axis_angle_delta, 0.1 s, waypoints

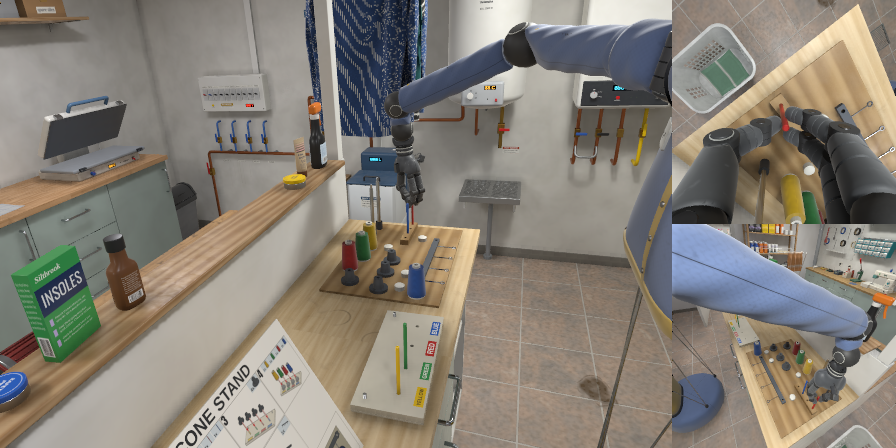R 719 -805 985, -10 0 -99, -76 65 8, 2, tips 0 -14 176, 15 10 178, -15 10 178. Base. Camera 376 784 1600, 35 -85 -39, -94 -35 -7

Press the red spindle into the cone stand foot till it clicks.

position: 0.0 0.0 0.1; rotation: 0.35 0.93 0.08 0.1; gripper: 0.0; thumb: 0.0 -0.1 0.0; index: 0.0 -0.1 0.0; middle: 0.0 -0.1 0.0
base: 0.0 0.0 0.0
